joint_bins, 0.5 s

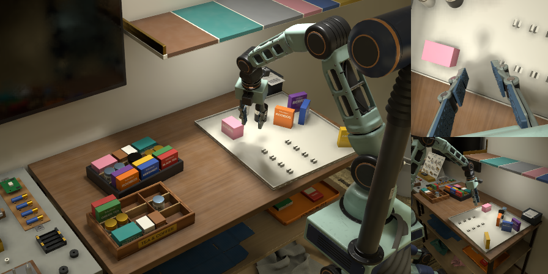R joints -14 29 -14 101 -12 43 70, 567 -41 128, 16 -25 -96, -86 -52 -1, 47. Torso joints 252. Base. Camera -628 1072 1163, 66 -50 -56, -59 -81 3

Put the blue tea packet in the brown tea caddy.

193 147 140 87 158 147 53 86 128 128 128 128
